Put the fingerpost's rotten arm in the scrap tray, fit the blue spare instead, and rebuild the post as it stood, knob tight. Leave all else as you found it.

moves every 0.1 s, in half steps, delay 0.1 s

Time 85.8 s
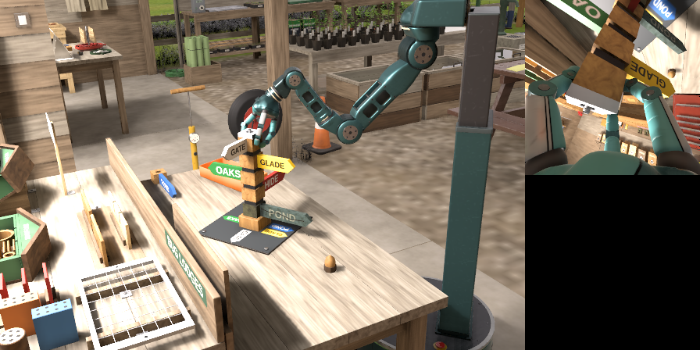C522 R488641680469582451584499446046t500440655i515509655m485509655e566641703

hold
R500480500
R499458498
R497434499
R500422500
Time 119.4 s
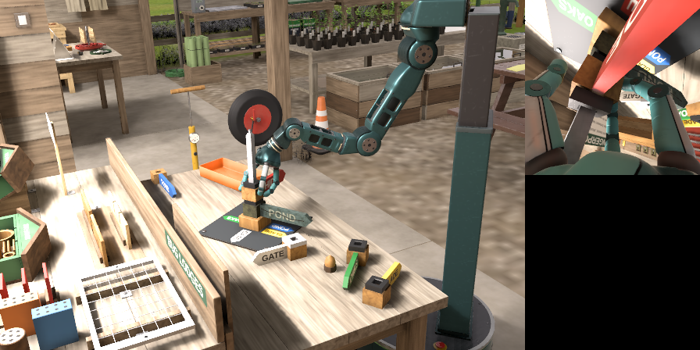C522 R488687680473586458584500446065t500421653i519511652m481511653e582653703

Rt500534503i491495501m508495501
Rt500532499i492495500m508495500
Rt500534496i490494499m511493497
Rt500534496i487492496m515491494
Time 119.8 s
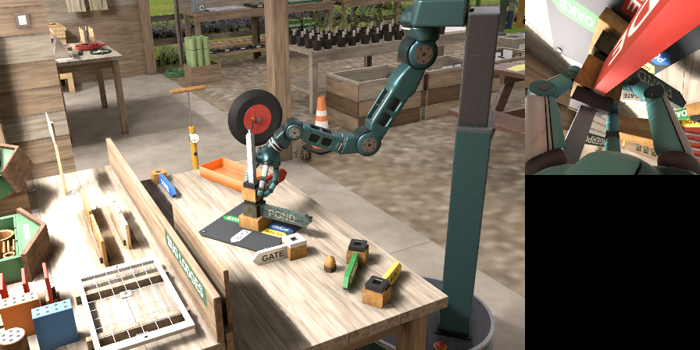C522 R488686681473586457584500446049t500441655i517510655m484509656e582653703

Rt500533496i486492495m515491493
hold
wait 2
R500484500
R500462500
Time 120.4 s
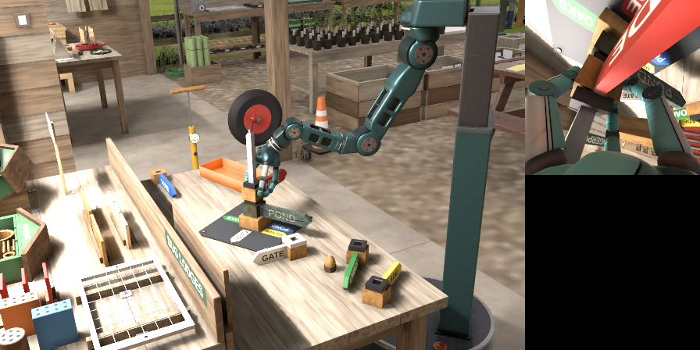C522 R488686681473586457584499446048t500441655i517510655m484509656e582653703

R500438500
R500424500501500504500
R500418500
R500418500
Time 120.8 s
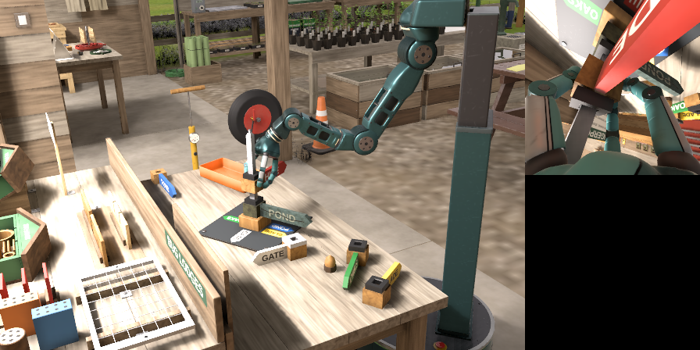C522 R488678681474587457584499446048t500441655i517510656m484509656e579651703

R500420500
R500420500
R500420500
R500422500
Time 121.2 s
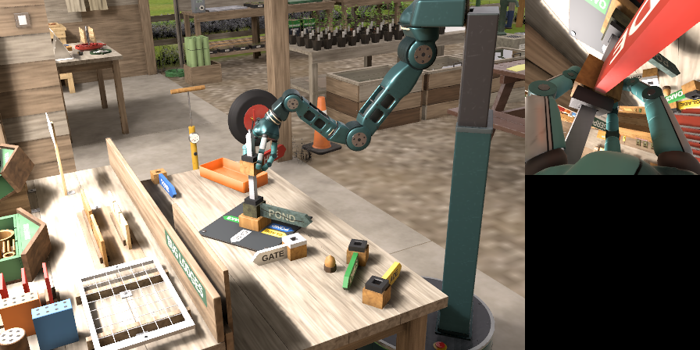C522 R488659681474587458584499446048t500441655i517510656m484509656e572647702

R500422500
R500422500
R500422500
R500424500
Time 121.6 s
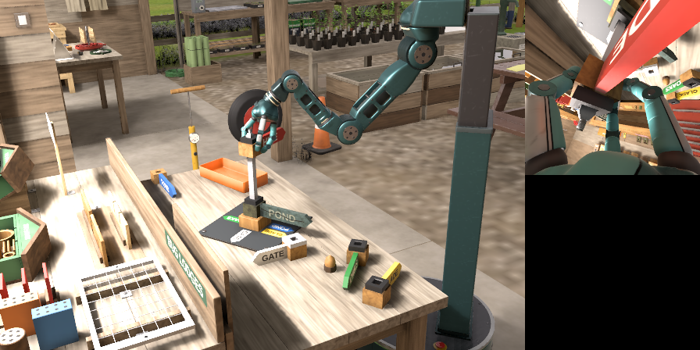C522 R488643681474587458584499446048t500441655i517510656m484509656e565640701

R500424500
R500428500
R500442500
R500458500
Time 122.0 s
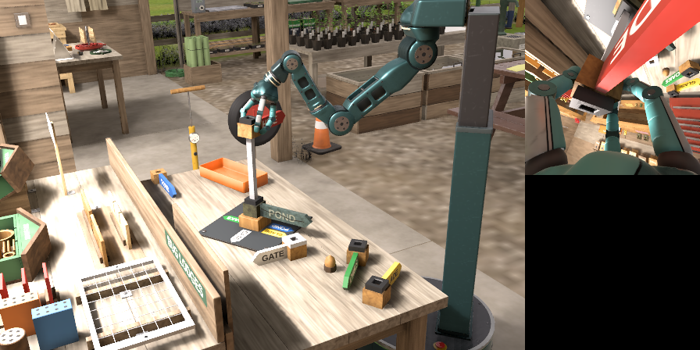C522 R488627681473586458584500446048t500441655i517510656m484509656e557631700

hold
R500494500
hold
hold
